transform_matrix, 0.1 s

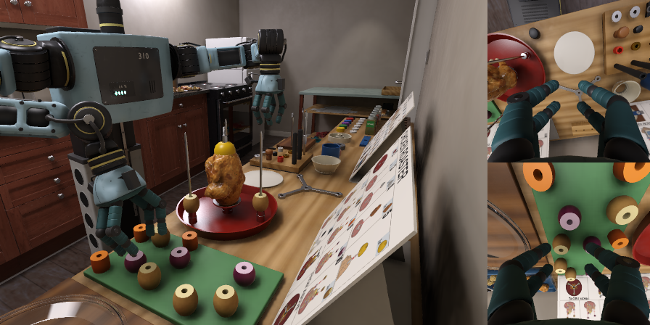R 438 -237 894, 38 4 -92, -11 99 0, 49, tips 18 -33 131, 19 32 131, -19 33 131, -19 -33 131. L 397 266 1021, 0 0 -100, 7 100 0, 27, tips 18 21 131, 19 -22 131, -19 -21 131, -19 21 131. Base. Camera 856 -477 1197, -57 75 -34, 80 60 -2
right matrix: -0.919 -0.107 0.379 0.438 -0.098 0.994 0.043 -0.237 -0.381 0.003 -0.925 0.894; gripper: 0.049; thumb: 0.018 -0.033 0.131; index: 0.019 0.032 0.131; middle: -0.019 0.033 0.131; ring: -0.019 -0.033 0.131
left matrix: -0.997 0.074 0.001 0.397 0.074 0.997 0.001 0.266 -0.001 0.001 -1.000 1.021; gripper: 0.027; thumb: 0.018 0.021 0.131; index: 0.019 -0.022 0.131; middle: -0.019 -0.021 0.131; ring: -0.019 0.021 0.131
base: 0.000 0.000 0.000

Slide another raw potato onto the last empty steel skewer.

right matrix: -0.926 0.010 0.379 0.446 0.007 1.000 -0.010 -0.249 -0.379 -0.006 -0.926 0.886; ring: -0.019 -0.034 0.131
left matrix: -0.997 0.074 0.000 0.397 0.074 0.997 -0.001 0.267 0.000 -0.001 -1.000 1.021; gripper: 0.026; thumb: 0.018 0.021 0.132; index: 0.019 -0.021 0.132; middle: -0.019 -0.021 0.132
